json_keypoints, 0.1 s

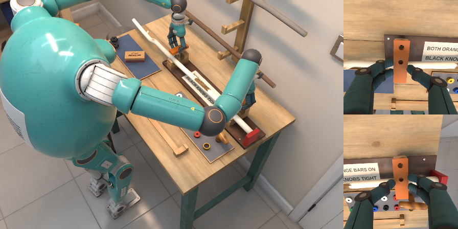R 499 -424 867, 1 -2 -100, -15 -99 1, 24, tips 0 -20 144, 12 22 146, -12 22 146. L 543 -8 864, -1 0 -100, -16 -99 0, 24, tips 0 20 144, 12 -21 146, -12 -21 146. Base. Camera -255 -813 1849, 41 44 -80, 72 -69 0
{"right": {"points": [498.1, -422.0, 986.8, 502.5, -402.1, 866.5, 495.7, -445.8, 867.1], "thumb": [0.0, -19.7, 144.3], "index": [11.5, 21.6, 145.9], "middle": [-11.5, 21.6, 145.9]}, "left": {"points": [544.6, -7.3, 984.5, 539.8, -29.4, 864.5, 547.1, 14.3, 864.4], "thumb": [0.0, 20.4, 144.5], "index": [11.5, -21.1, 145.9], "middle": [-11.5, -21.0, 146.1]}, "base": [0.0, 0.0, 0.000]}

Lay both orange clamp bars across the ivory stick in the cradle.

{"right": {"points": [498.0, -421.9, 978.8, 501.4, -409.3, 858.6, 496.8, -438.6, 859.1], "thumb": [0.0, 0.2, 136.2], "index": [11.5, 5.0, 140.2], "middle": [-11.5, 5.0, 140.2]}, "left": {"points": [544.4, -7.4, 976.5, 541.0, -22.1, 856.5, 545.9, 7.0, 856.5], "thumb": [0.0, 2.3, 137.4], "index": [11.5, -6.2, 141.0], "middle": [-11.5, -6.0, 141.1]}, "base": [-0.1, 0.0, 0.000]}
